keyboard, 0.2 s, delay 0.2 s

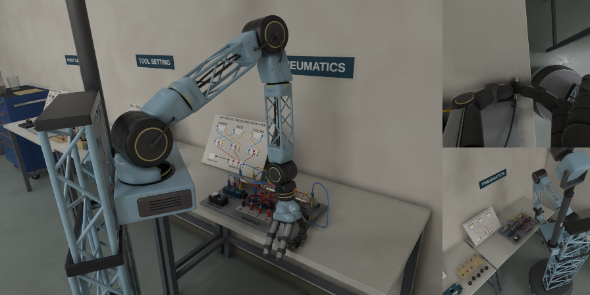R 225 787 987, 14 96 -26, -76 -6 -65, 10, tips 0 -18 158, 30 125 157, 0 15 160, -30 124 157. Camera 795, -2 37 93, 100 6 0

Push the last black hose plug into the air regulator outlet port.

> x10 thumb 0 5 -4 index 0 -4 3 middle 0 -10 -7 ring 0 -2 2
